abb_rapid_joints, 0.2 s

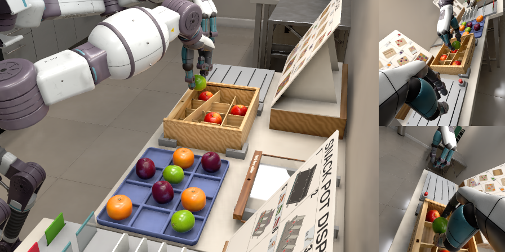R joints 126 18 -79 80 95 -65 -13, 810 162 933, -1 -1 -100, 27 96 -1, 24, tips 21 28 153, 22 87 154, 9 56 78. L joints 98 69 -41 96 96 -79 -22, 746 436 960, 0 0 -100, -71 71 0, 16, tips 22 -40 153, 34 -76 155, 9 -76 154. Torso joints 272. Base. Camera 1154 -966 1459, -27 82 -50, 95 31 -1
T_ROB_R: MoveAbsJ [125.6,17.6,-78.9,80.4,95.1,-64.8,-12.5], vmax, fine, tool0;
T_ROB_R: g_MoveTo 23.7;
T_ROB_R: Set_thumb [21.4,27.7,152.7];
T_ROB_R: Set_index [22.4,87.2,154.1];
T_ROB_R: Set_middle [8.9,56.3,78.3];
T_ROB_L: MoveAbsJ [98.4,68.5,-40.6,96.0,96.2,-79.3,-22.1], vmax, fine, tool0;
T_ROB_L: g_MoveTo 15.6;
T_ROB_L: Set_thumb [21.6,-40.1,152.9];
T_ROB_L: Set_index [33.8,-75.9,154.7];
T_ROB_L: Set_middle [9.0,-76.3,154.5];
Set_torso [272.0];
Set_base [0.0,0.0,0.0];

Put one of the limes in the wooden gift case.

T_ROB_R: MoveAbsJ [125.7,17.4,-79.1,80.5,94.9,-64.3,-12.2], vmax, fine, tool0;
T_ROB_R: g_MoveTo 8.5;
T_ROB_R: Set_thumb [22.4,38.2,150.8];
T_ROB_R: Set_index [24.3,77.0,152.1];
T_ROB_R: Set_middle [9.0,56.3,78.2];
T_ROB_L: MoveAbsJ [98.5,68.5,-40.5,96.0,96.2,-79.4,-22.0], vmax, fine, tool0;
T_ROB_L: Set_thumb [21.6,-40.2,152.9];
T_ROB_L: Set_index [33.8,-75.8,154.7];
T_ROB_L: Set_middle [9.5,-76.9,154.5];
Set_torso [271.1];
